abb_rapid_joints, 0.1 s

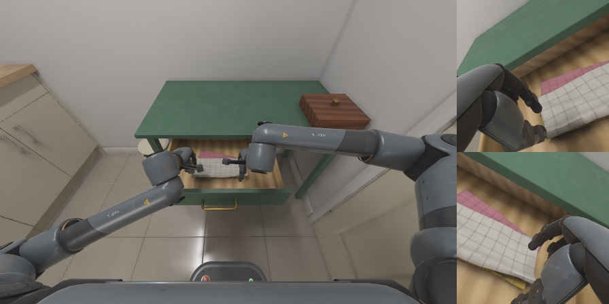R joints 66 59 -72 120 -135 72 -88, 481 -53 779, -2 15 -99, 99 -12 -4, 48, tips 17 3 124, 28 91 125, 6 44 75, -13 40 67. L joints 13 54 -43 138 9 -80 74, 479 141 798, 12 -11 -99, -99 -10 -11, 7, tips 17 -29 123, 25 -63 125, 6 -44 75, -13 -40 67. Torso joints 533. Base. Head 0 49. Camera 129 0 1286, 66 0 -75, 0 -100 0
T_ROB_R: MoveAbsJ [65.8,59.4,-72.5,119.9,-135.5,72.3,-88.4], vmax, fine, tool0;
T_ROB_R: g_MoveTo 48.0;
T_ROB_R: Set_thumb [16.6,2.6,123.9];
T_ROB_R: Set_index [27.5,90.5,125.2];
T_ROB_R: Set_middle [5.6,43.6,74.7];
T_ROB_R: Set_ring [-13.1,40.3,66.6];
T_ROB_L: MoveAbsJ [12.9,54.2,-42.7,138.1,8.8,-79.5,73.9], vmax, fine, tool0;
T_ROB_L: g_MoveTo 7.5;
T_ROB_L: Set_thumb [16.7,-29.4,123.2];
T_ROB_L: Set_index [24.9,-62.8,124.7];
T_ROB_L: Set_middle [5.6,-44.0,74.7];
T_ROB_L: Set_ring [-13.1,-40.2,66.9];
Set_torso [533.5];
Set_base [0.0,0.0,0.0];
Set_head [0.0,48.7];

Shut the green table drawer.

T_ROB_R: MoveAbsJ [67.1,60.7,-71.2,120.5,-132.8,72.9,-89.5], vmax, fine, tool0;
T_ROB_R: g_MoveTo 61.0;
T_ROB_R: Set_thumb [16.7,-6.4,123.8];
T_ROB_R: Set_index [28.0,98.8,125.1];
T_ROB_R: Set_middle [5.6,43.5,74.7];
T_ROB_R: Set_ring [-13.3,40.3,66.7];
T_ROB_L: MoveAbsJ [9.4,56.2,-43.4,141.0,0.1,-77.5,75.4], vmax, fine, tool0;
T_ROB_L: g_MoveTo 7.4;
T_ROB_L: Set_thumb [16.6,-29.4,123.1];
T_ROB_L: Set_index [25.0,-62.7,124.7];
T_ROB_L: Set_middle [5.6,-44.0,74.9];
T_ROB_L: Set_ring [-13.2,-40.6,66.3];
Set_head [-0.1,48.7];
